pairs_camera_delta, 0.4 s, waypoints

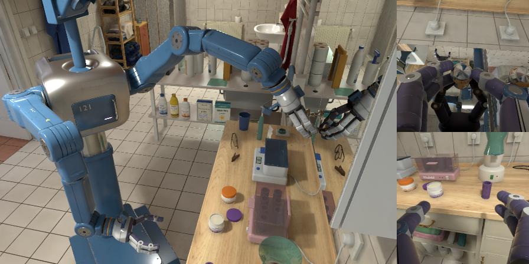R -142 349 979, 98 18 10, -1 54 -84, 102, tips 0 -60 145, 12 59 146, -12 59 146. L 328 -13 838, 63 72 29, 21 -52 83, 25, tips 0 22 144, 12 -22 146, -12 -19 146. Camera 1733, -1 -84 -54

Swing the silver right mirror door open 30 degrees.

R: position x=+0 y=+0 z=+0 thumb thumb_x=+0 thumb_y=-1 thumb_z=+0 index index_x=+0 index_y=-1 index_z=+0 middle middle_x=+0 middle_y=+1 middle_z=+1 | L: position x=-17 y=-1 z=+0 rotation rx=+0.1 ry=-2.2 rz=-1.6 grip=-15 thumb thumb_x=+0 thumb_y=-24 thumb_z=-10 index index_x=+0 index_y=+19 index_z=-6 middle middle_x=+0 middle_y=+16 middle_z=-5
